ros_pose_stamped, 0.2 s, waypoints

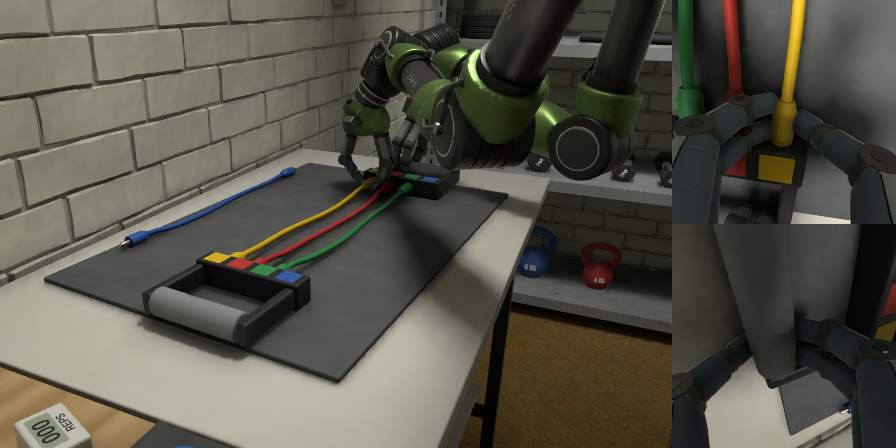R 472 -317 32, 19 36 -92, 2 93 36, 27, tips 0 -30 146, 12 14 144, -12 14 144. L 492 -193 30, -10 6 -99, 99 0 -10, 9, tips 0 13 143, 12 -13 146, -12 -13 146. Base. Camera 34 751 349, 45 -81 -36, -87 -49 1
right_pose: {position: {x: 0.4720, y: -0.3171, z: 0.0319}, orientation: {x: 0.026, y: 0.978, z: 0.184, w: 0.091}}
right_gripper: {position: 0.0266}
right_thumb: {thumb_x: 0.0000, thumb_y: -0.0298, thumb_z: 0.1458}
right_index: {index_x: 0.0115, index_y: 0.0139, index_z: 0.1437}
right_middle: {middle_x: -0.0115, middle_y: 0.0139, middle_z: 0.1436}
left_pose: {position: {x: 0.4925, y: -0.1931, z: 0.0298}, orientation: {x: -0.708, y: -0.704, z: 0.014, w: 0.058}}
left_gripper: {position: 0.0092}
left_thumb: {thumb_x: 0.0000, thumb_y: 0.0135, thumb_z: 0.1428}
left_index: {index_x: 0.0115, index_y: -0.0126, index_z: 0.1464}
left_middle: {middle_x: -0.0115, middle_y: -0.0132, middle_z: 0.1460}
base: {forward: 0.0000, left: 0.0000, turn_left: 0.000}

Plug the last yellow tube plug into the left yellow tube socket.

right_pose: {position: {x: 0.4726, y: -0.3234, z: 0.0305}, orientation: {x: 0.017, y: 0.975, z: 0.205, w: 0.088}}
right_gripper: {position: 0.0116}
right_thumb: {thumb_x: 0.0000, thumb_y: 0.0189, thumb_z: 0.1198}
right_index: {index_x: 0.0115, index_y: -0.0072, index_z: 0.1324}
right_middle: {middle_x: -0.0115, middle_y: -0.0069, middle_z: 0.1330}
left_pose: {position: {x: 0.4906, y: -0.1873, z: 0.0289}, orientation: {x: -0.707, y: -0.705, z: 0.011, w: 0.049}}
left_gripper: {position: 0.0000}
left_thumb: {thumb_x: 0.0000, thumb_y: -0.0201, thumb_z: 0.1202}
left_index: {index_x: 0.0115, index_y: 0.0182, index_z: 0.1285}
left_middle: {middle_x: -0.0115, middle_y: 0.0171, middle_z: 0.1289}
base: {forward: 0.0007, left: 0.0005, turn_left: 0.000}
